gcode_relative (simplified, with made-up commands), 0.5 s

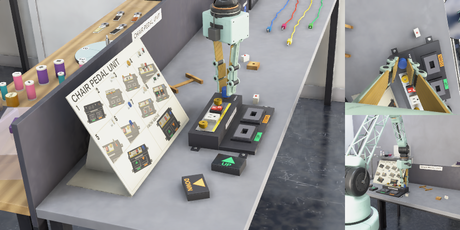R 729 111 85, 0 0 -100, -90 44 0, 26. Camera 274 1689 864, 33 -82 -47, -94 -35 -6

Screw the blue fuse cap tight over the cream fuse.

G91 G1 X-0.7 Y0.1 Z-0.2 A0.0 B0.0 C-43.5 S1.1
